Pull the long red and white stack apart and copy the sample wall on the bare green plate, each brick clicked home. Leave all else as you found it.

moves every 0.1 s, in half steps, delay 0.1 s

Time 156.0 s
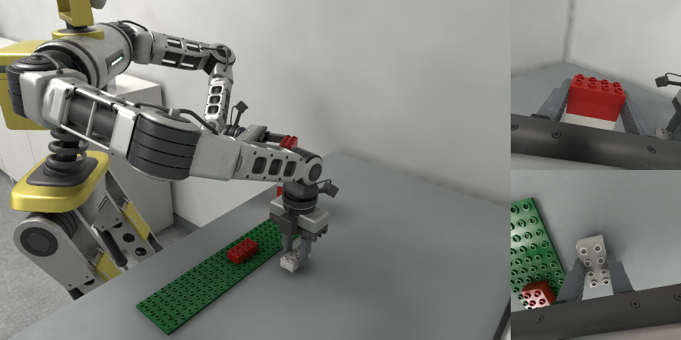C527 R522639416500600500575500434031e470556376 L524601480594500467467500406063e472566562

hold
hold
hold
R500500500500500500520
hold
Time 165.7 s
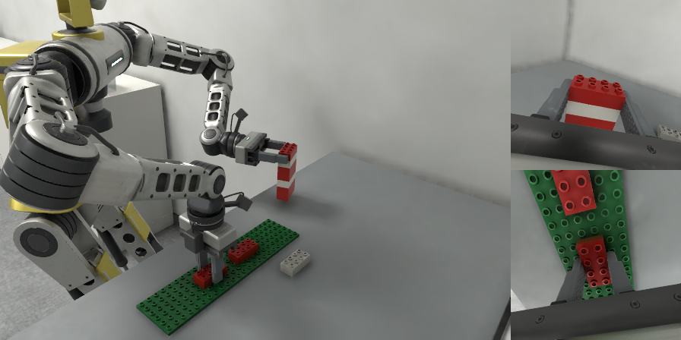C527 R479639405501600500576500435031e443551352 L524606480594500466466500406063e471570561

hold
hold
hold
R500498500
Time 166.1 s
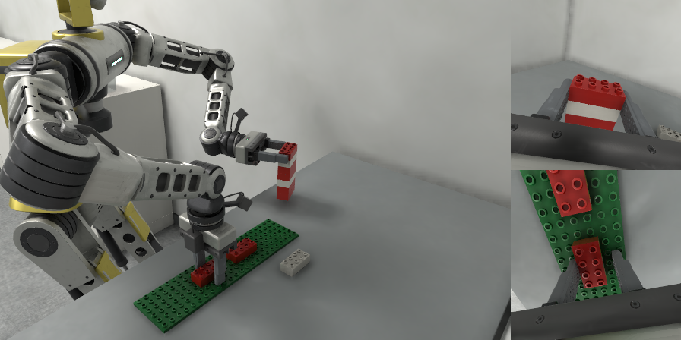C527 R479639405501600500576500434050e443551352 L524606480594500466466500406063e471570561

R502480499
R508458501
R536450511
R566458518
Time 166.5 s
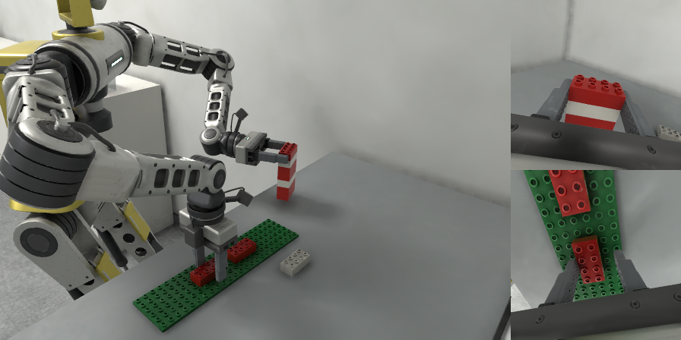C527 R479635405501600500575500434050e442550351 L524606480594500466466500406063e471570561

R583476523
R588492523
R591504524
R594510524500500500500e567500555
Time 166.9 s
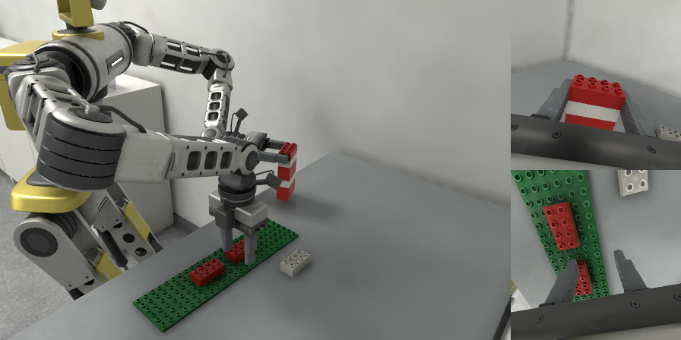C527 R495629409500600500576500434050e452548357 L524606480594500466466500406063e471570561

R592514525
R588516523
R572518518
R555514513
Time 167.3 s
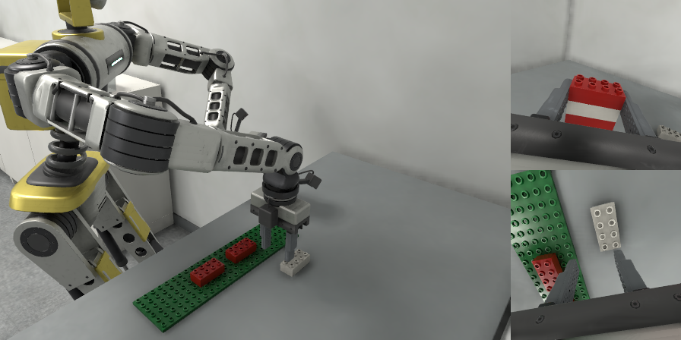C527 R515632414500600500576500434050e465549370 L524606480594500466466500406063e471570561

R530508507
hold
hold
hold
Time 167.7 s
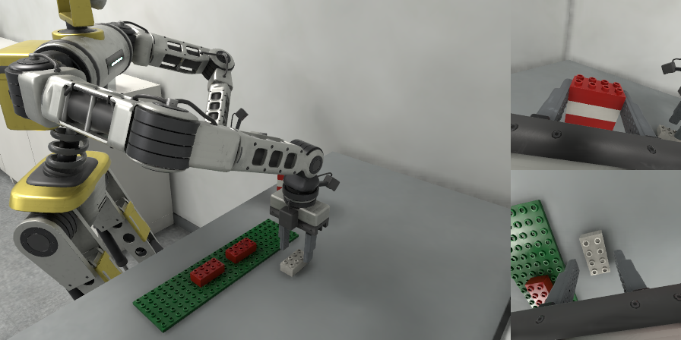C527 R522634416500600500576500434050e470552375 L524606480594500466466500406063e471570561

hold
hold
R500514500
R500528500500498500500
R500534500
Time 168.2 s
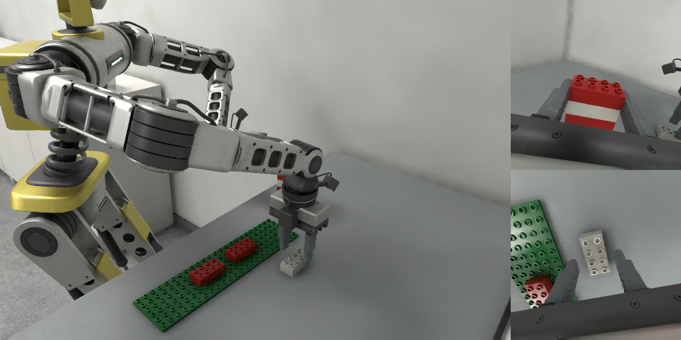C527 R522635416500600500575500434050e470552375 L524606480594500466466500406063e471570561

R502528499
R500518500
R500506500500500500460
R500500500500500500460
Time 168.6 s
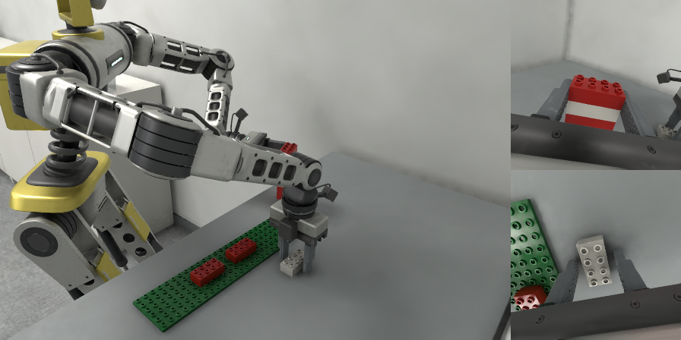C527 R522640416500600500576500435050e470555376 L524606480594500466466500406063e471570561

R500500500500500500460
R500500500500500500490
R500500500500500500490
R500500500500500500490
R497496500
R492480499
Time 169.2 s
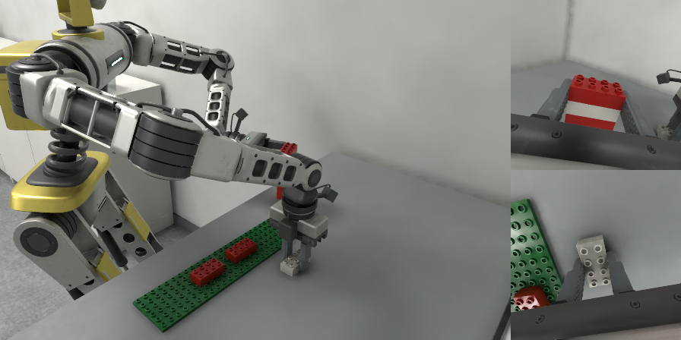C527 R522641416500600500576500435031e470555376 L524606480594500466466500406063e471570561

R479464499
R452460499500502500500
R425464497
R411470495500502500500
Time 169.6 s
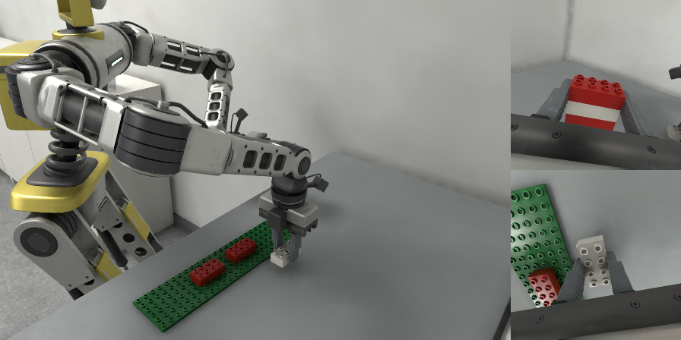C527 R515634416501600500576500435031e467552372 L524606480594500466466500406063e471570561

R406478496501504502500e456480453
R406484496
R409488496
R423500498498502501500
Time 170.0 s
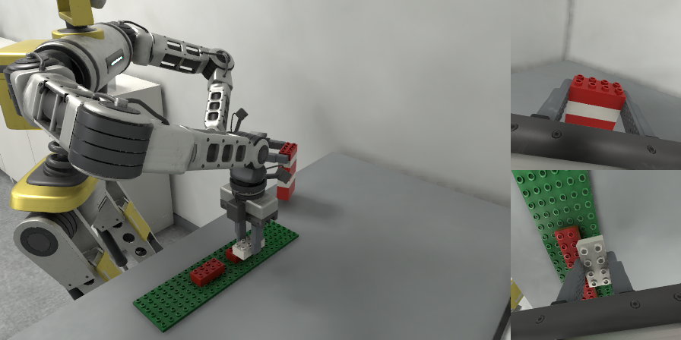C527 R495629415501600500574500433031e457547361 L524606480594500466466500406063e471569561

R446508498
R472510499
hold
hold
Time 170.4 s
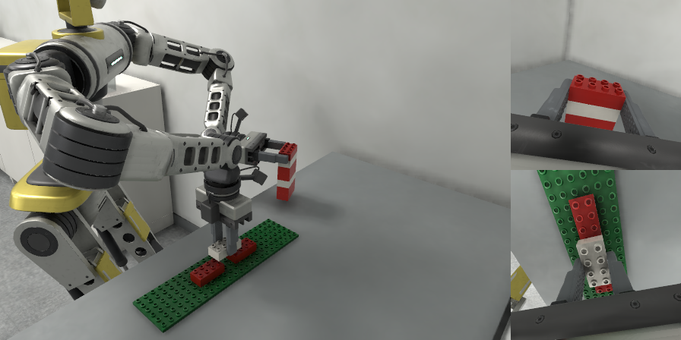C527 R485630415500600500574500432031e452548357 L524606480594500466466500406063e471570561

R500500500
hold
R500510500
R500518500
R500520500
R500516500
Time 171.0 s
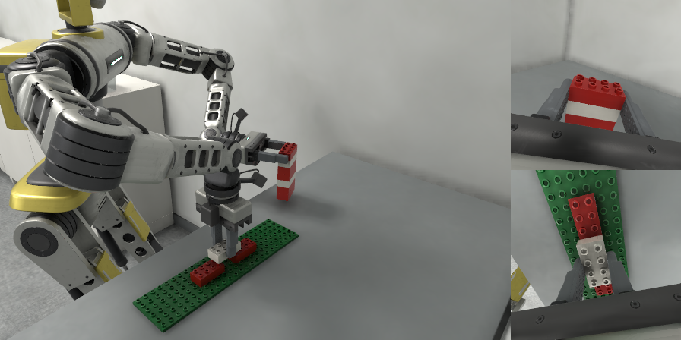C527 R485632415500600500574500433031e452549357 L524606480594500466466500406063e471570561

R497518500
R496526498
R496526498501500502500
hold
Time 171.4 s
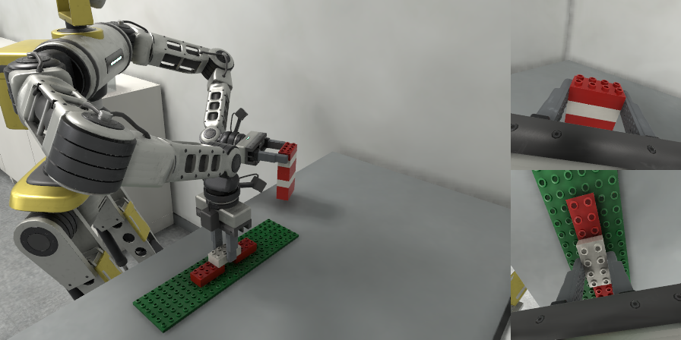C527 R485634415501600500574499432031e453550358 L524605480594500466466500406063e471569561

hold
hold
R497512500
R500504500
R500502500
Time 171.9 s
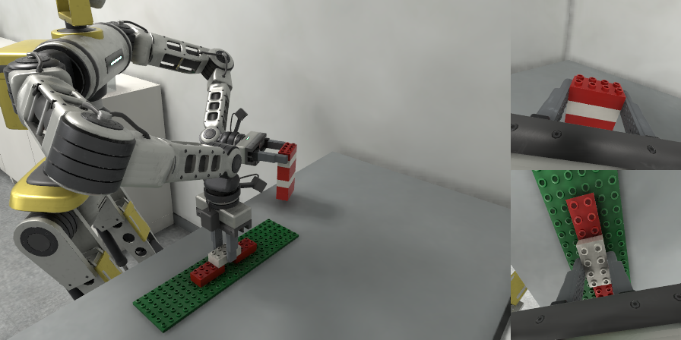C527 R485634415501600500574500432031e452550357 L524606480594500466466500406063e471570561

R500502500500500500520
hold
hold
hold
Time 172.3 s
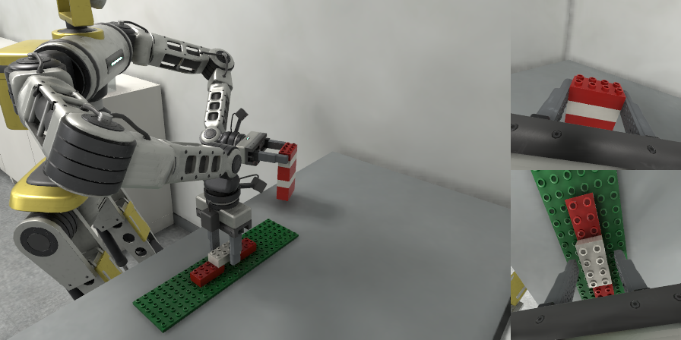C527 R485634415501600500574500432051e452550357 L524606480594500466466500406063e471570561

R501494502
R505470506e504482502
R508446517500498500500e509472506 Le500502500
R521434541500492500500
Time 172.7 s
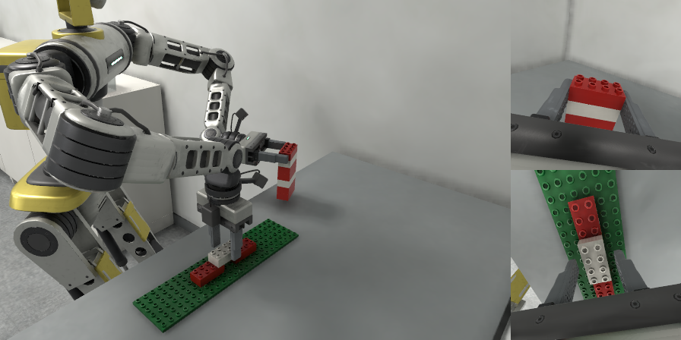C527 R486630416501600500574500432051e453549358 L524606480594500466466500406063e471569561

R536434568500488500500
R546438583498484501500
R547444588498482501500
R548448589500484500500
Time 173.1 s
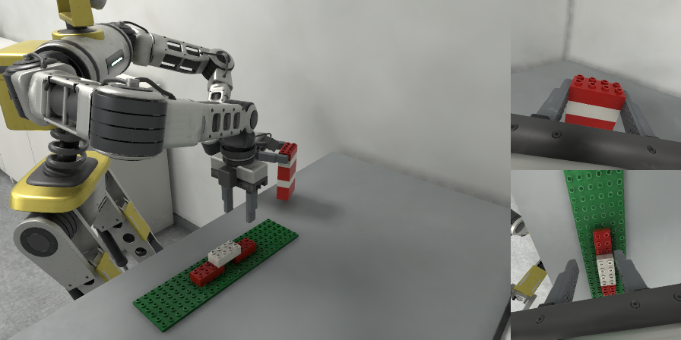C527 R494617430500600500580500440051e462543366 L524606480594500466466500406063e471570561

R549452591500484500500e555474582
R550454592500484500500
R550456592502482499500
R549460594502482499500
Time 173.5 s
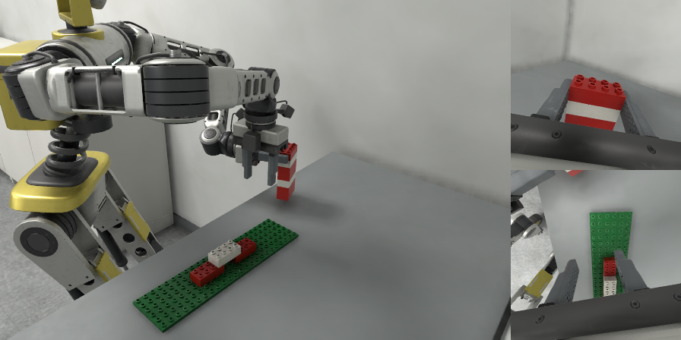C527 R504606450500600499587500450051e474538383 L524606480594500466466500406063e471570561

R550462595500484500500
R551466597500484500500
R551474594502484499500
R545492579502488499500
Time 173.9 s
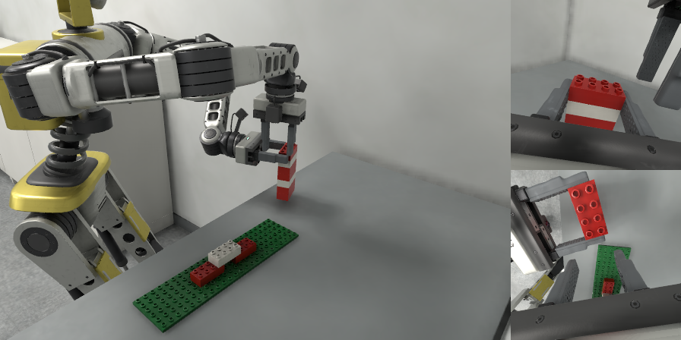C527 R515598470499600500592500462051e481536404 L524606480594500466466500406063e471570561

R533508560502492499500
R519510531
R507504510
hold
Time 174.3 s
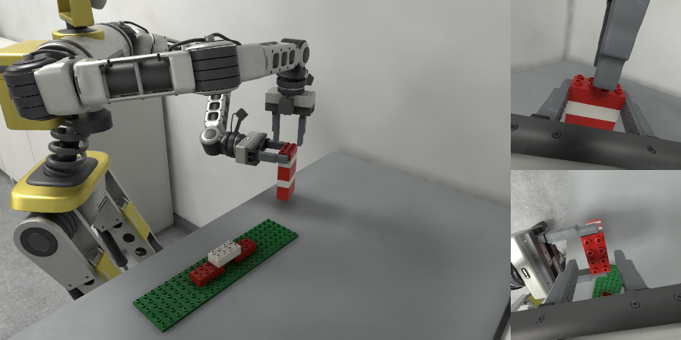C527 R521599481500600500594501466051e483539420 L524606480594500466466500406063e471570561

hold
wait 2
R502500499
hold
hold
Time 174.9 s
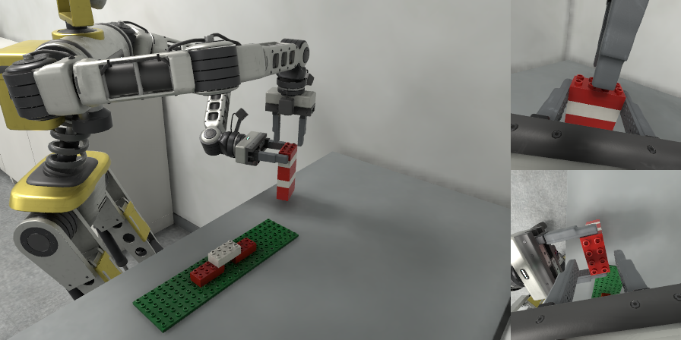C527 R521599481500600501594500466051e483539420 L524606480594500466466500406063e471570561

hold
R499514498
R499528498
R500534497
R500530500
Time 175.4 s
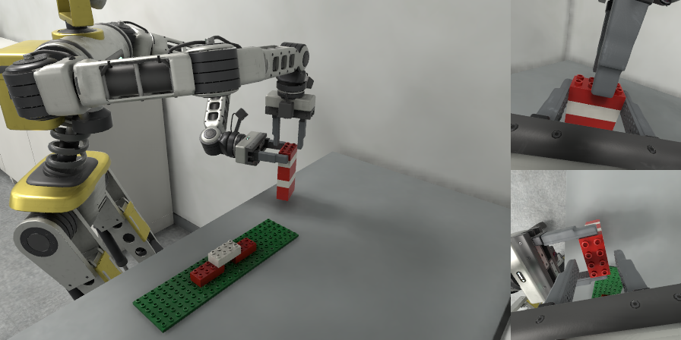C527 R521602481500600501594500466051e483540420 L524606480594500466466500406063e471570561

R500518500
R500506500498500501460
R500500500498500501460
R500500500500500500460
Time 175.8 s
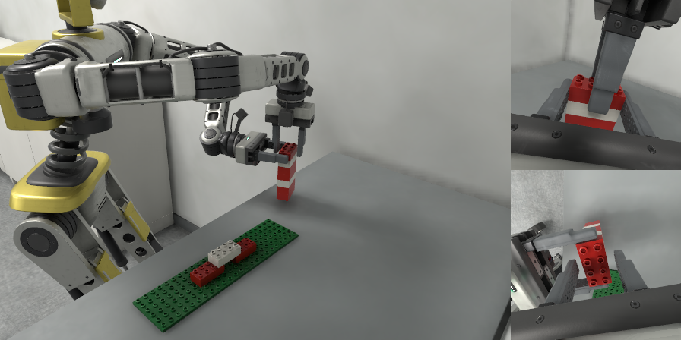C527 R521606481500600500594500466043e483542420 L524606480594500466466500406063e471570561

R500500500499500498490
R500500500499500498490
R500500500500500500490
L500500500501500502510
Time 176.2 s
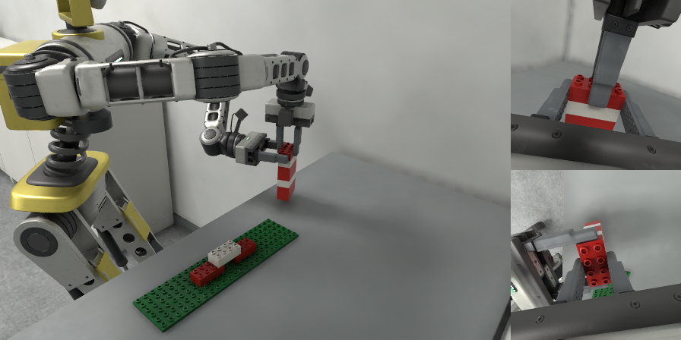C527 R521606481500600500594500466031e483542420 L524606480594499466466500406063e471570561

L500500500501500502508
L500500500
hold
hold
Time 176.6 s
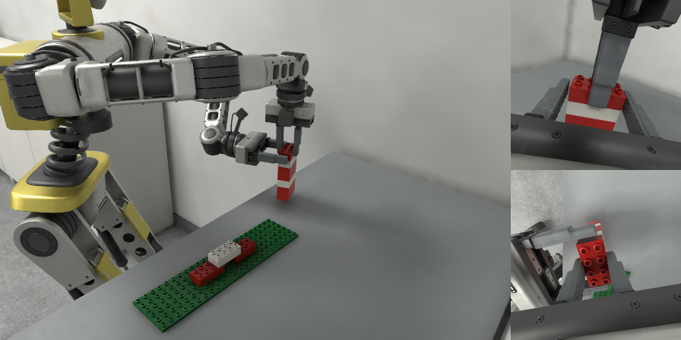C527 R521606481500600500594500466031e483542420 L524606480594500466466500406071e471570561

hold
L500504500
L500518500
L500534500
R501500502 L500528500
L498510501500500500460
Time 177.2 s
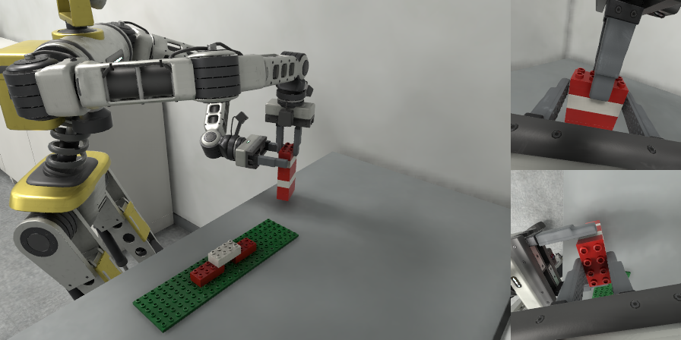C527 R521606481500600500594500466031e483542420 L524609480594500466466500406071e471572560

L500500500500500500460
L499500498500500500460
L499500498500500500490
R500496500 L499500498500500500490
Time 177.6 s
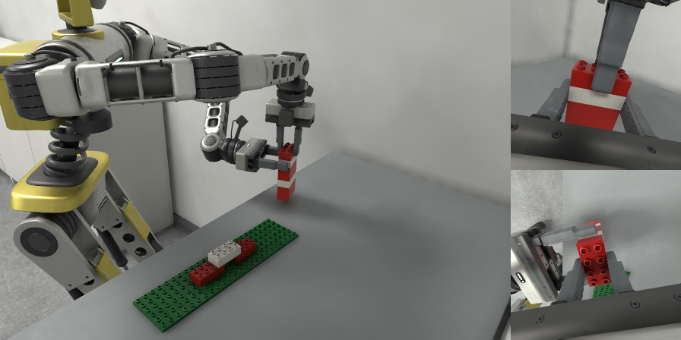C527 R521606481500600500594500466031e483542420 L524611480594500466466500406063e470573560

R500480500 L499500498500500500490
R500462500
R498446497
R495438486502502499500
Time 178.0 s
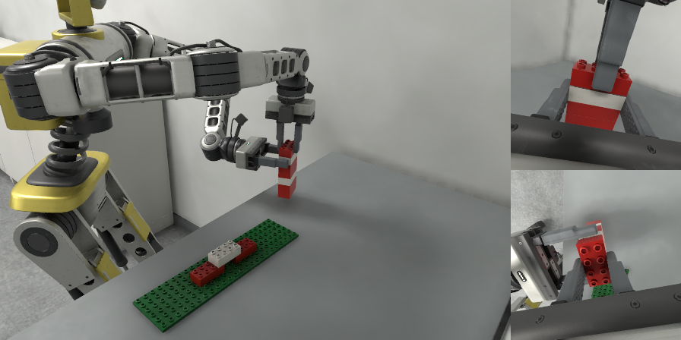C527 R521602480500600500594500466031e483541420 L524609480594499466466500406063e470572560

R486470452500508500500
R479506423500516500500
R475534411500520503500e488500408
R475548414500520503500
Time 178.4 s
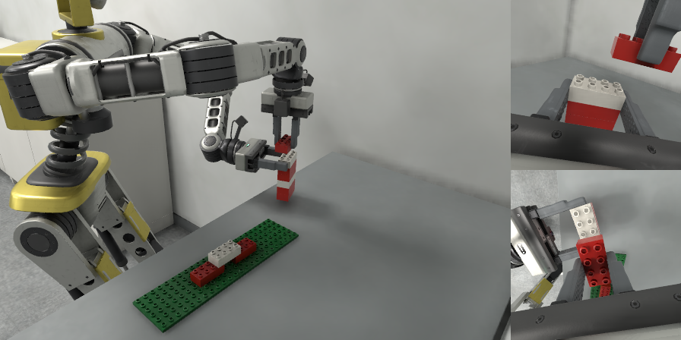C527 R518597469501600500591499459031e482536409 L524611480594500466466500406063e470573560

R477558420500520500500
R478566424500520500500
R480574430498520501500
R481578439498518501500
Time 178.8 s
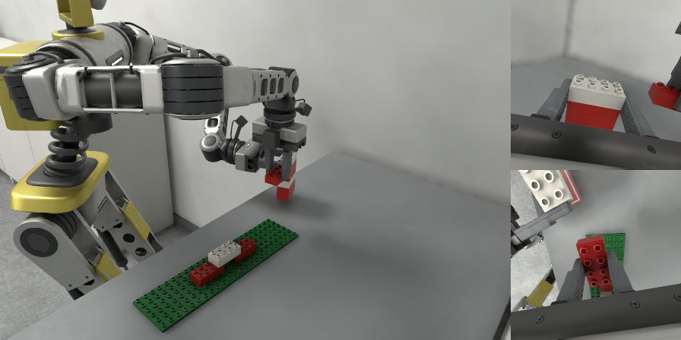C527 R513610452500600500584500446031e478540392 L524611480594500466466500406063e470573560

R485584451500518500500
R490588460500518500500
R493580475500514500500
R496564488500510500500
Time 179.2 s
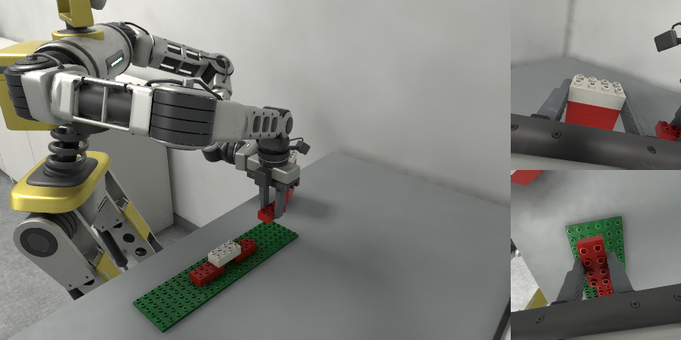C527 R510629442500600500576500435031e475548384 L524611480594500466466500406063e470573560

R499536496
hold
hold
R500498500
hold
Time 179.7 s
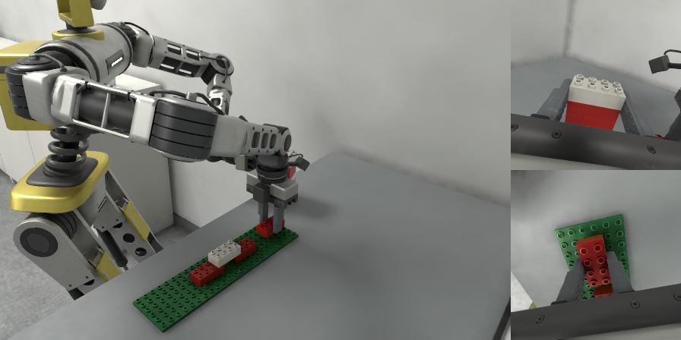C527 R510635441500600500574500433031e475552384 L524611480594500466466500406063e470573560

hold
R500508500
R500518500
R497520500
R497516500
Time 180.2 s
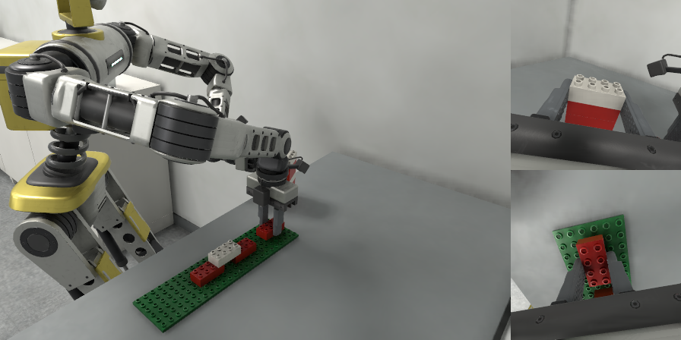C527 R510637441500600500574500433031e475553385 L524611480594500466466500406063e470573560

R498516497
R496522495
R496528495
R495532494
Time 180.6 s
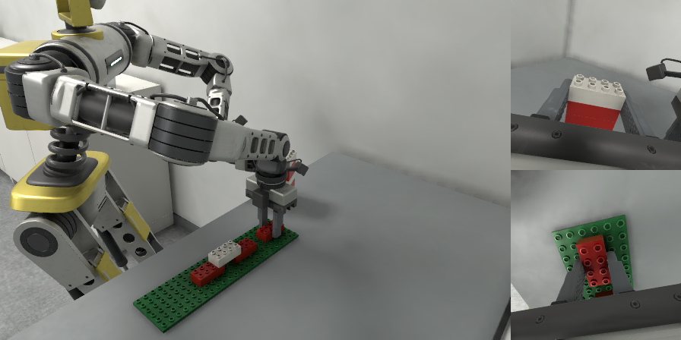C527 R510638441501600500574500433031e475554385 L523610480594500466466500406063e470573560

hold
hold
R498516497
R499504498
R500502497
